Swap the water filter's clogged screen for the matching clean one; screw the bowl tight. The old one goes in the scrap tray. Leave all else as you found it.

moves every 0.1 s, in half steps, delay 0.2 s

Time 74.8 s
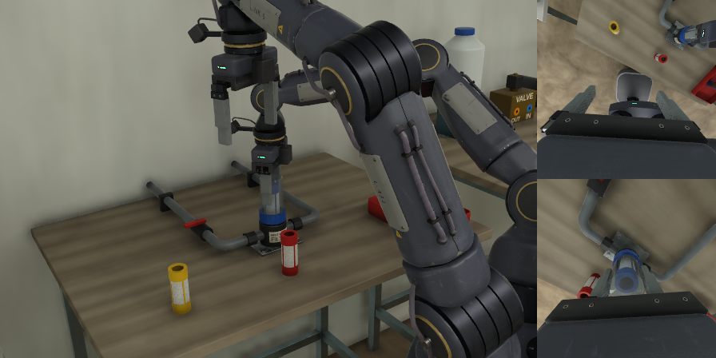C522 R494639550500600500535500594051e572568544 L487577480500600500558500581110e526539415

R502502500500618500500
R502502498500620500500
R502502498500618500500
R502502498500620500500
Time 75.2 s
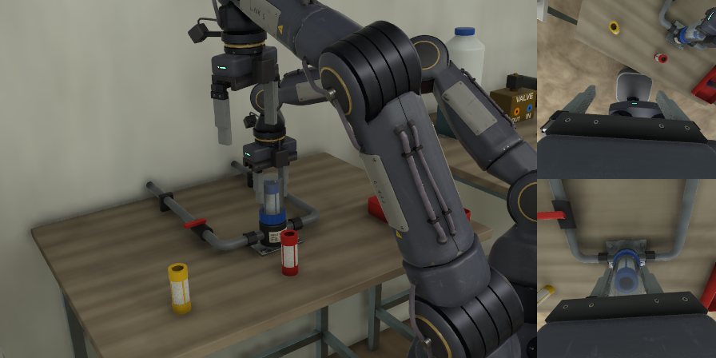C522 R494639550500600500587500548051e571565541 L487577480500600500558500581110e526539415

R500502498500622500500
R500502498500622500500e492496486
R500502498500620500500
R500502498500620500500
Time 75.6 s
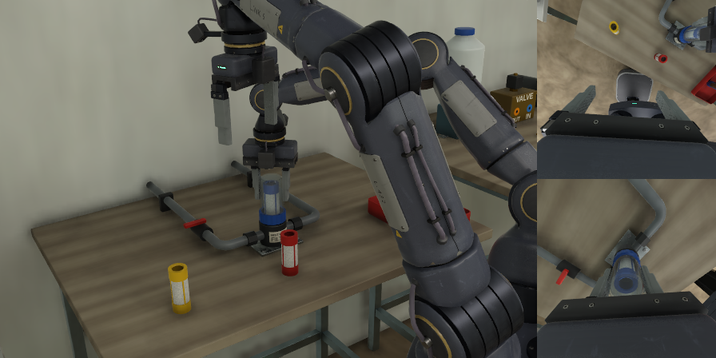C522 R494639550500600500595500468051e570563537 L487577480500600500558500581110e526539415

R500502500500620500500
R500502500500622502500
R500502500500620502500
R500502500500620502500
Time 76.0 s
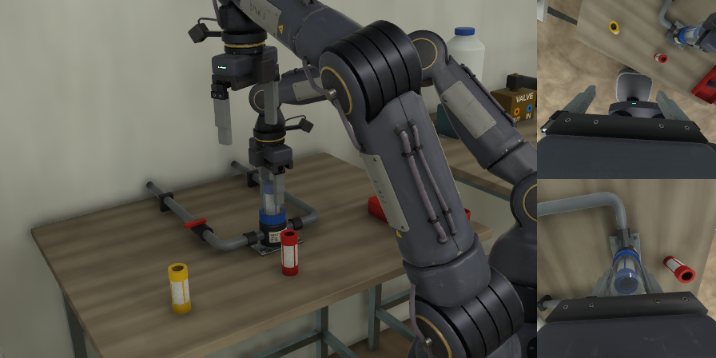C522 R494639550500600500540500408051e569561533 L488577480500600500558500581110e526539415

R500502500500620502500
R500502500500618502500
R500502500500620502500
R500502500500620502500
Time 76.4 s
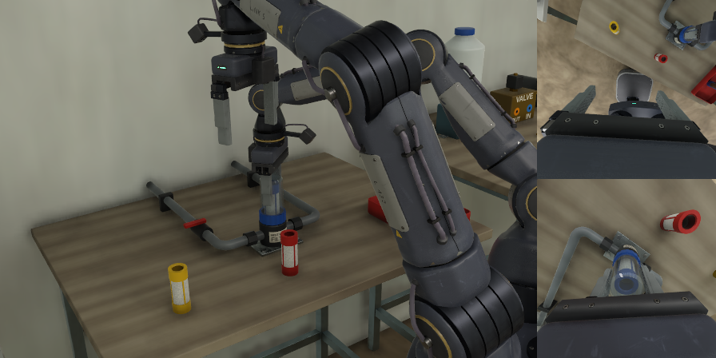C522 R494639550500600500459500409051e567559529 L487578480500600500558500581110e526539415

R500502500500622502500
R500502502502620500500
R500502502502620500500
R500502502502618500500
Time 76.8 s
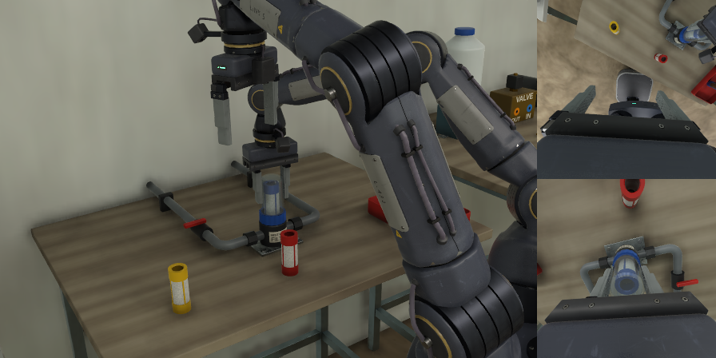C522 R494639550500600500405500469051e565558523 L487577480500600500558500581110e526539415

R500502502502622500500
R500502502502620500500
R502502502502618500500
R502502502502620500500
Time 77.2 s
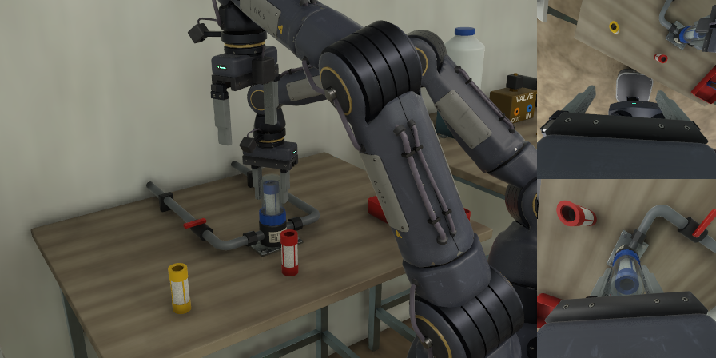C522 R494639550500600499414500551051e562558518 L487577480500600500558500581110e526539415

R502502502502604500500
R502502500502588500500
R502502500500578500500
R502502500500572500500
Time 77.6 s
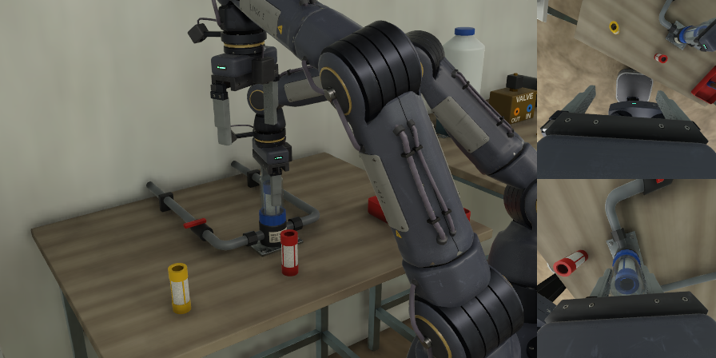C522 R494639550500600500475500597051e560558513 L487578480500600500558500581110e526539415

R502502500500556500500
R502502500500542500500
R504502500500528500500
hold
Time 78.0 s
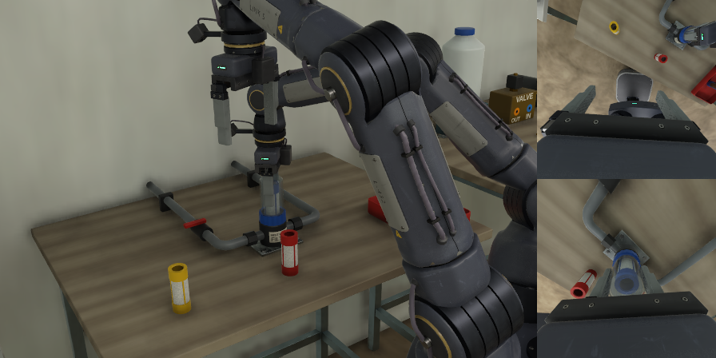C522 R494640550500600500519500598052e558558510 L487577480500600500558500581110e526539415

hold
R502500500500508500521
R502498500
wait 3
R502494500
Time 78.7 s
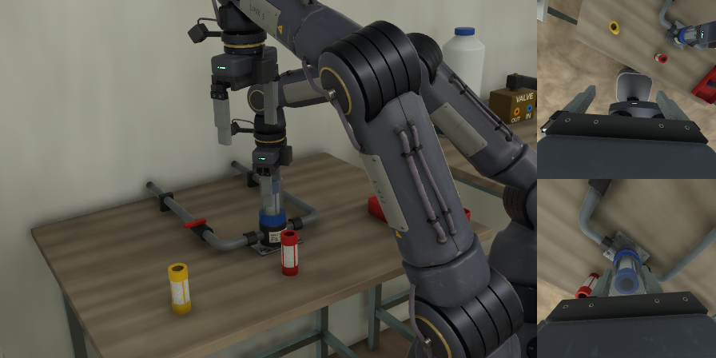C522 R494640550500600500528500596052e558558509 L487578480500600500558500581110e526539415

R502476500
R502452498
R502426498500502500500
R504412498
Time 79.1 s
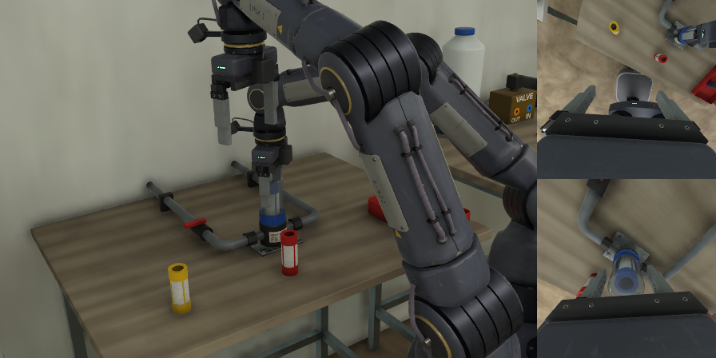C522 R494638550500600500530500595073e558558509 L487577480500600500558500581110e526539415

R510406496500498500500
R520414490500492500500
R542436479500482500500
R563458471500474498500
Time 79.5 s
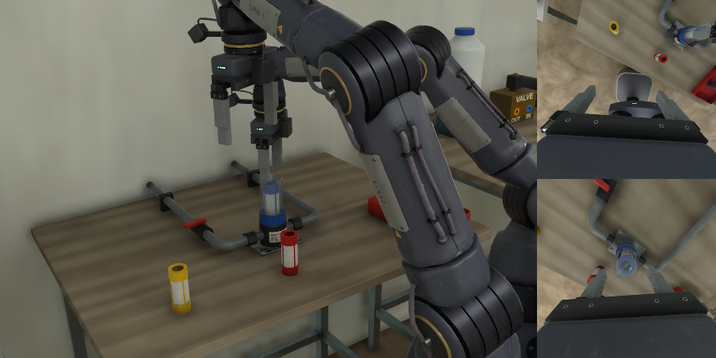C522 R495621550500600500531500595073e562555509 L487577480500600500558500581110e526539415

R575472466500470500500
R573482466500470500500
R557490473500476500500
R540492481500482498500
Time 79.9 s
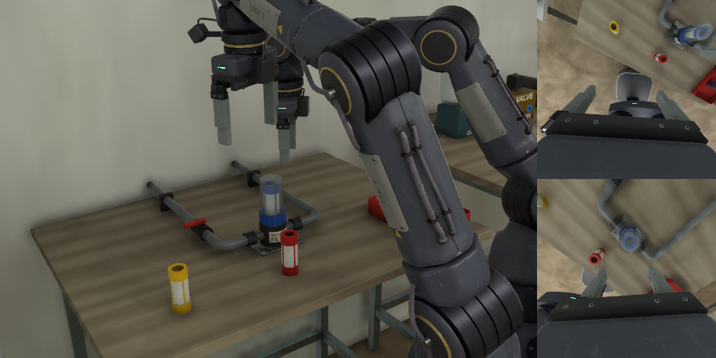C522 R506611544500600500515500599073e574545505 L487577480500600500558500581110e526539415

R522496490
R510498496
hold
R502498500
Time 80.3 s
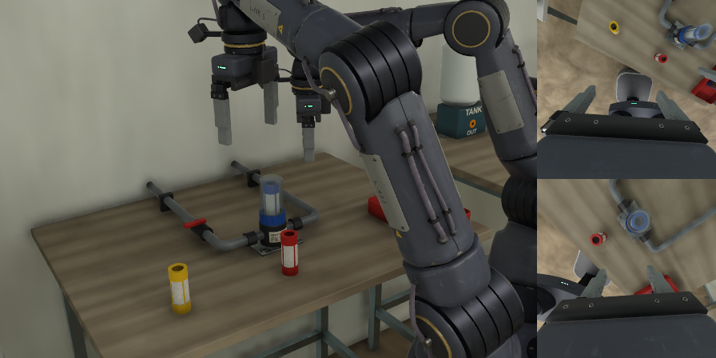C522 R514610540500600500502500600073e583540504 L487577480500600500558500581110e526539415

hold
hold
hold
hold
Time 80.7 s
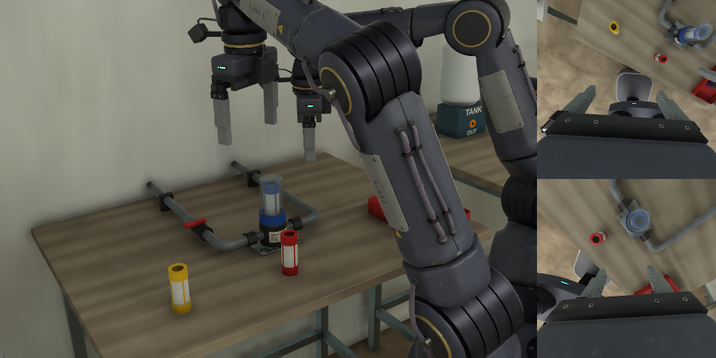C522 R515610540500600500502500600073e583540504 L487577480500600500558500581110e526539415

hold
hold
hold
hold
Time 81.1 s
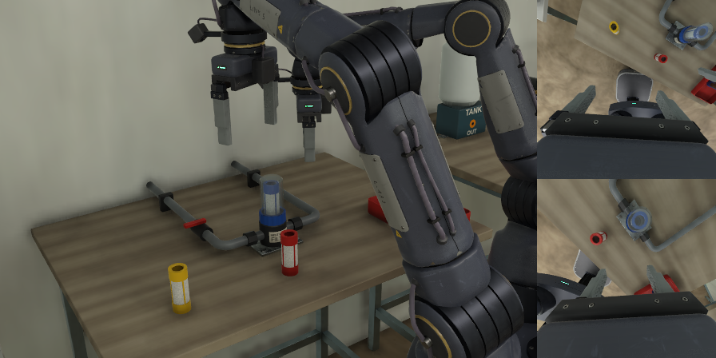C522 R515610540500600500502500600073e583540504 L487577480500600500558500581110e526539415

done
